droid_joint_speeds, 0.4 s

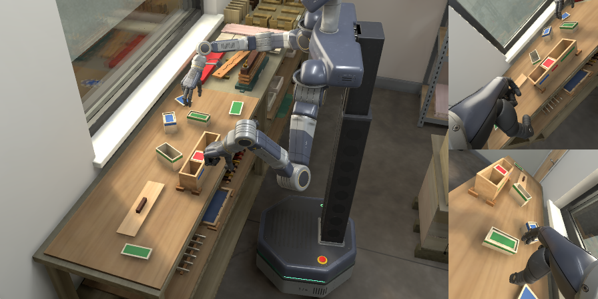R joints 37 67 -75 63 90 -65 -50, 592 -145 910, 2 0 -100, 38 92 0, 79, tips 15 0 125, 24 94 125, 7 94 126, -10 40 66, -22 38 59. L joints 79 46 -30 103 66 -112 -35, 373 431 1030, 0 0 -100, -91 42 0, 29, tips 16 -16 107, 16 -77 107, 6 -44 74, -10 -40 66, -21 -39 60. Torso joints 601. Base. Camera 148 1610 2117, 13 -75 -64, -99 -16 -2

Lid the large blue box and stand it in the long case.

[-0.08, 0.08, 0.19, -0.65, -0.01, 0.07, -0.04, 0.18, 0.000, 0.000, 0.000, 0.000, 0.000, 0.000, 0.000, 0.000, 0.000, 0.000, 0.000, 0.000, 0.000, 0.000, 0.000, 0.00, 0.00, 0.00, 0.00, 0.00, 0.00, 0.00, 0.70, 0.000, 0.000, 0.000, 0.000, 0.000, 0.000, 0.000, 0.000, 0.000, 0.000, 0.000, 0.000, 0.000, 0.000, 0.000, 0.001, 0.000, 0.000, 0.000]
